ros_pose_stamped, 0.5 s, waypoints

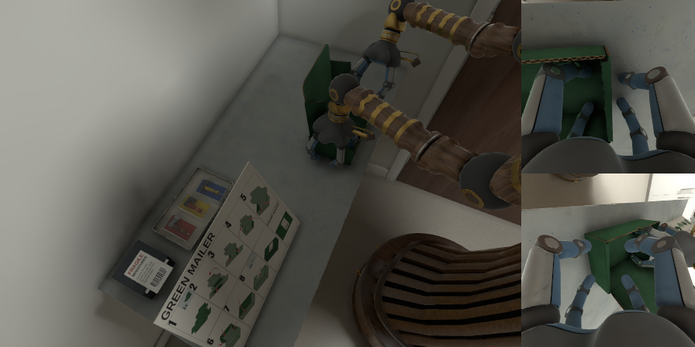R 637 -184 92, -17 65 -74, 54 69 48, 88, tips 0 -54 179, 54 0 178, 0 54 179, -54 0 179. L 597 57 25, -1 9 -100, -87 49 6, 77, tips 0 39 179, 54 2 179, 0 -58 179, -38 0 178. Base. Camera 274 614 972, 40 -31 -86, -70 -71 -7
right_pose: {position: {x: 0.6369, y: -0.1842, z: 0.0915}, orientation: {x: -0.237, y: -0.901, z: -0.315, w: 0.179}}
right_gripper: {position: 0.0882}
right_thumb: {thumb_x: 0.0000, thumb_y: -0.0541, thumb_z: 0.1788}
right_index: {index_x: 0.0538, index_y: 0.0000, index_z: 0.1785}
right_middle: {middle_x: -0.0002, middle_y: 0.0537, middle_z: 0.1788}
right_ring: {ring_x: -0.0537, ring_y: 0.0002, ring_z: 0.1789}
left_pose: {position: {x: 0.5971, y: 0.0572, z: 0.0252}, orientation: {x: -0.505, y: 0.862, z: 0.041, w: 0.015}}
left_gripper: {position: 0.0770}
left_thumb: {thumb_x: 0.0000, thumb_y: 0.0387, thumb_z: 0.1786}
left_index: {index_x: 0.0543, index_y: 0.0020, index_z: 0.1792}
left_middle: {middle_x: -0.0005, middle_y: -0.0580, middle_z: 0.1795}
left_ring: {ring_x: -0.0383, ring_y: -0.0002, ring_z: 0.1785}
base: {forward: 0.0000, left: 0.0000, turn_left: 0.000}

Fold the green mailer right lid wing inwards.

right_pose: {position: {x: 0.6379, y: -0.1842, z: 0.0908}, orientation: {x: -0.238, y: -0.901, z: -0.314, w: 0.180}}
right_gripper: {position: 0.0884}
right_thumb: {thumb_x: 0.0000, thumb_y: -0.0539, thumb_z: 0.1788}
right_index: {index_x: 0.0539, index_y: -0.0001, index_z: 0.1784}
right_middle: {middle_x: -0.0003, middle_y: 0.0537, middle_z: 0.1788}
right_ring: {ring_x: -0.0531, ring_y: 0.0003, ring_z: 0.1790}
left_pose: {position: {x: 0.5899, y: 0.0644, z: 0.0047}, orientation: {x: -0.503, y: 0.861, z: 0.072, w: 0.019}}
left_gripper: {position: 0.0697}
left_index: {index_x: 0.0634, index_y: -0.0005, index_z: 0.1830}
left_middle: {middle_x: 0.0094, middle_y: -0.0509, middle_z: 0.1793}
left_ring: {ring_x: -0.0380, ring_y: 0.0000, ring_z: 0.1785}
base: {forward: 0.0000, left: -0.0001, turn_left: 0.000}
